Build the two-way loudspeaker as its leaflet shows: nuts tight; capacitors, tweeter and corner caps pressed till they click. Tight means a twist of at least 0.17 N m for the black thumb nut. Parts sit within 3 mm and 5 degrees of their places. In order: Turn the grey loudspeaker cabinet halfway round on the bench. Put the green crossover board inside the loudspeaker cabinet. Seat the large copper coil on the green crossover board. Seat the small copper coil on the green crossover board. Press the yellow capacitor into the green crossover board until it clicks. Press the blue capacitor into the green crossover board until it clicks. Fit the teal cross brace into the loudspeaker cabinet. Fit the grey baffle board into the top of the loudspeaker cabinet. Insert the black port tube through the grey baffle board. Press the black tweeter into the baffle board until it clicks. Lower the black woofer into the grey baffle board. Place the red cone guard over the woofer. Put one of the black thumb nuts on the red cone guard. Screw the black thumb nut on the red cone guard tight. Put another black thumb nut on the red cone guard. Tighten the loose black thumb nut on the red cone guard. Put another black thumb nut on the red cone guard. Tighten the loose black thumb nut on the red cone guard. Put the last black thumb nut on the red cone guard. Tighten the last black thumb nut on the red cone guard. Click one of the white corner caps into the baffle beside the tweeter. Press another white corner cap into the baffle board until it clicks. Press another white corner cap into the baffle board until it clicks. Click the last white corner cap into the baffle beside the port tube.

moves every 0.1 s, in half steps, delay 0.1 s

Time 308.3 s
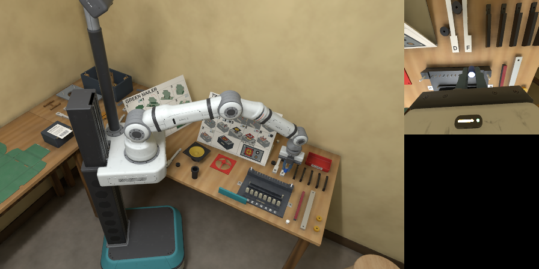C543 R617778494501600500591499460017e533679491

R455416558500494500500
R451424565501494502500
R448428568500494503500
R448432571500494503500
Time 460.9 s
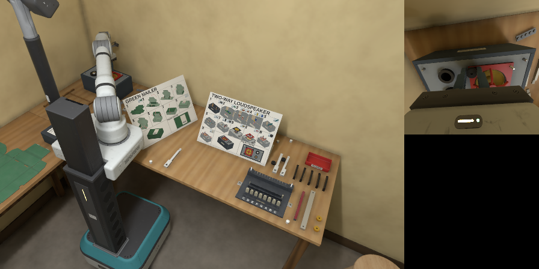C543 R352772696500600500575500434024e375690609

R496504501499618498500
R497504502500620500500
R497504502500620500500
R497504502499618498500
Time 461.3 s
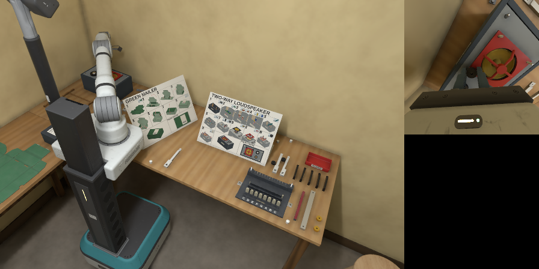C543 R352772696500600500501500400024e375690609

R497504502499618498500
R497504502500620500500
R498504504500612500500
R498504504500572500500
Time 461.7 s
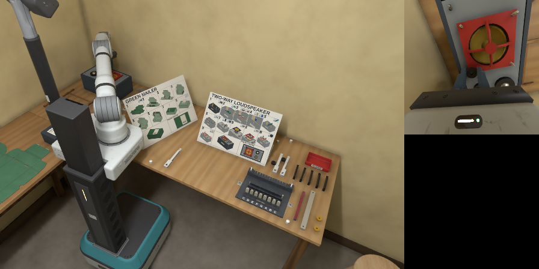C543 R352772696500600500427500432024e375690609

R498504504502530499500
hold
hold
R498504504500500500510
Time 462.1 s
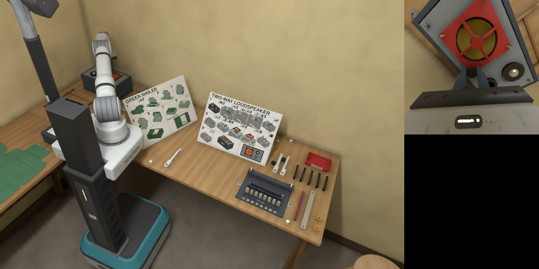C543 R352772696500600500414500449024e375690609

R498504504500500500507
hold
hold
R500496500502494499500
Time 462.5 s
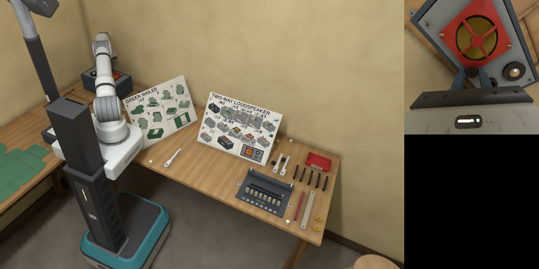C543 R351773696500600500414500449031e375691609

R500498500500458500500
R500500500501416502500
R500500500501394502500
R500496500500390500500
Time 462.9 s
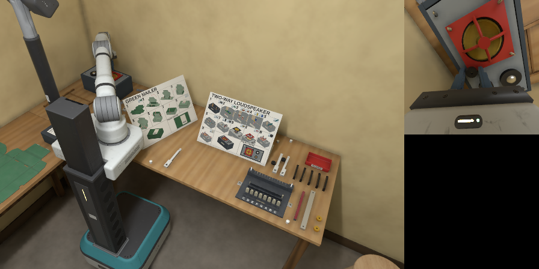C543 R351773696500600500439500421031e375690609

R500498500500390500500
R500500500500390500500
R502498499498390501500
R499500498498390501500
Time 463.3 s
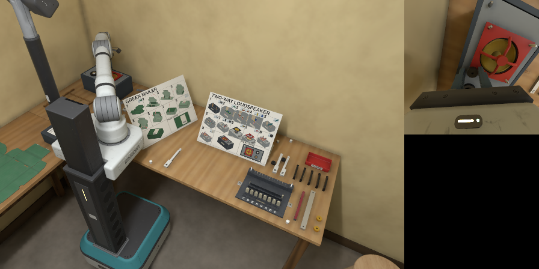C543 R352772696500600500513500401031e375691609

R500500500500390500500
R500500500501390502500
R500498500500390500500
R500500500500390500500
